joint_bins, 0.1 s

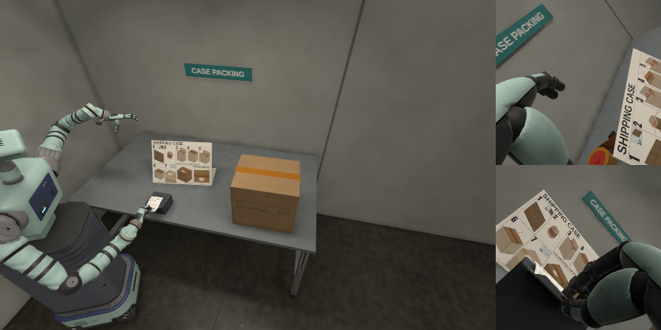R joints 40 29 -57 89 -17 8 53, 478 75 84, 33 68 -65, 28 59 76, 0, tips 13 35 104, 18 46 105, 3 47 105. L joints -32 84 70 124 96 -83 70, 402 477 421, 34 1 -94, -88 -34 -32, 81, tips 13 31 89, 18 -110 90, 4 -111 90. Torso joints 218. Base. Camera 870 -894 1157, 16 75 -64, 98 -21 0

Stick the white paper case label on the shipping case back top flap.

125 136 129 137 129 127 129 0 128 128 128 128 128 128 128 128 128 128 128 128 128 128 128 128 255 128 128 128 128 128 128 128 128 128 128 128 128 128
